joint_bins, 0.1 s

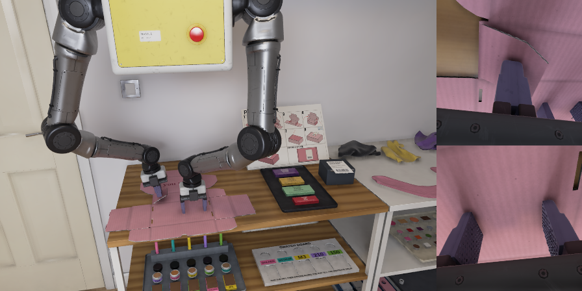R joints -14 2 -46 77 -9 -66 42, 155 -8 15, 0 0 -100, 13 -99 0, 70. L joints -1 27 -54 87 21 -58 56, 243 137 37, 2 -16 -99, 13 -98 16, 0. Torso joints 738. Base. Camera -875 -98 677, 93 -1 -37, -2 -100 -3

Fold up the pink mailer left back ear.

128 128 128 128 128 128 128 190 128 127 128 124 131 135 125 1 128 128 128 128
